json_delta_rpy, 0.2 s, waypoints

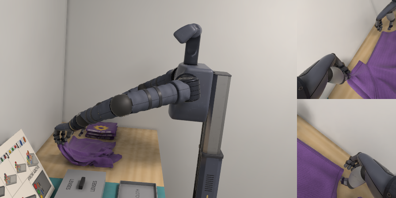R 675 -264 844, 20 1 -98, 98 6 20, 31, tips 15 24 124, 21 70 125, 4 70 125, -12 70 122, -28 72 109. L 663 96 918, 23 -15 -96, -81 51 -28, 0, tips 12 -38 125, 18 -50 125, 3 -50 125, -12 -47 122, -27 -49 109. Base. Camera 228 1734 1536, 1 -98 -21, -100 -3 9

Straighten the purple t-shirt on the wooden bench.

{"right": {"position": {"x": -5.3, "y": 4.4, "z": 20.9}, "rotation": {"roll": 0.1, "pitch": -0.5, "yaw": -0.5}, "thumb": {"thumb_x": 0.2, "thumb_y": -0.3, "thumb_z": 0.4}, "index": {"index_x": 0.0, "index_y": 1.5, "index_z": 0.0}, "middle": {"middle_x": 0.0, "middle_y": 0.1, "middle_z": -0.1}, "ring": {"ring_x": 0.0, "ring_y": 0.4, "ring_z": 0.2}, "little": {"little_x": -0.7, "little_y": -0.9, "little_z": 0.7}}, "left": {"position": {"x": -0.4, "y": -0.1, "z": 0.5}, "rotation": {"roll": 0.0, "pitch": 0.1, "yaw": 0.0}, "thumb": {"thumb_x": 5.3, "thumb_y": -24.0, "thumb_z": -9.0}, "index": {"index_x": 1.0, "index_y": 12.7, "index_z": -4.7}, "middle": {"middle_x": 0.7, "middle_y": 4.1, "middle_z": -1.8}, "ring": {"ring_x": 0.0, "ring_y": -0.2, "ring_z": 0.0}, "little": {"little_x": 0.1, "little_y": -0.7, "little_z": 0.0}}, "base": {"forward": 0.2, "left": 0.0, "turn_left": 0.0}}
